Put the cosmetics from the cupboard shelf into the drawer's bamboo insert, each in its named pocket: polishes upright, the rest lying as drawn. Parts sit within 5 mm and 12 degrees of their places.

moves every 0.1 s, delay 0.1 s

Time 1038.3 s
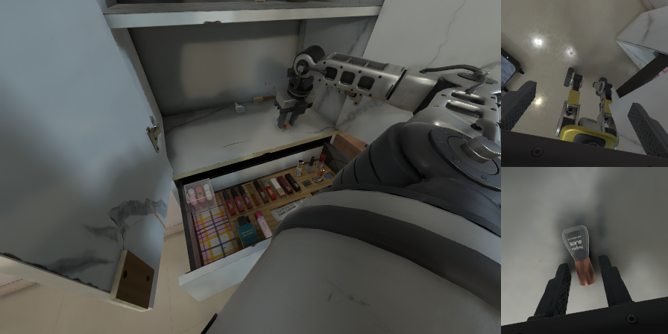C545 R531586389490597524592500539034e588536326 L407516255501600501557498582110e403486187 E450545

hold
R500499500507500503500
R500498501515500506500
R501497501526501511500e526514463
R501496501534501514500e529520451
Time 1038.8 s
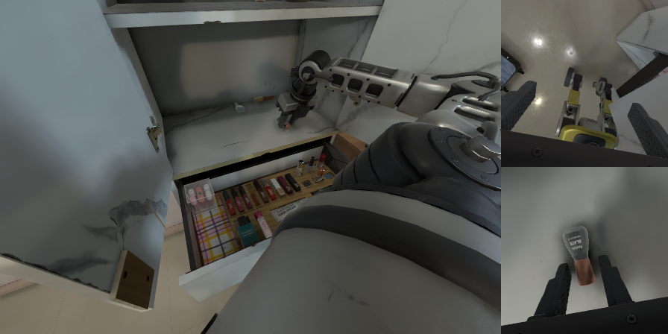C545 R531586389484591539592499538034e592538322 L407516255501600501557498582110e403486187 E450545

R499496501535500515500e523524451
R498496500531499514500e514526457
R498499499522499510500e507526468
R499499499514500506500
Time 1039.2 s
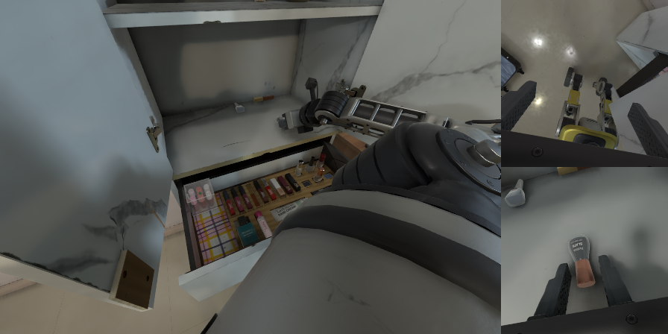C545 R531584390470562573593500538034e601547302 L407515255501600501557498582110e403486187 E450545

R500500501507500503500
hold
hold
R500500500
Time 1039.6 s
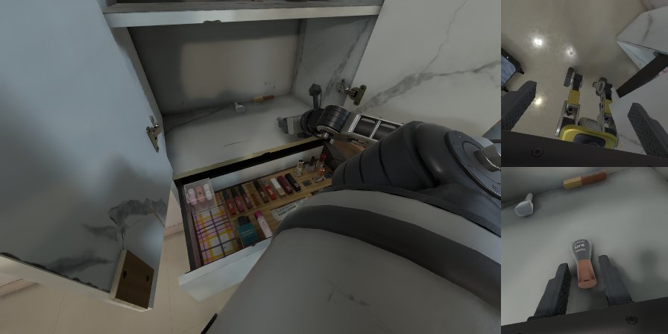C545 R530584389467550580592501538034e602553297 L407515255501600501557498582110e403486187 E450545

hold
R500501500500498499500
R500502500500497499479
hold
hold
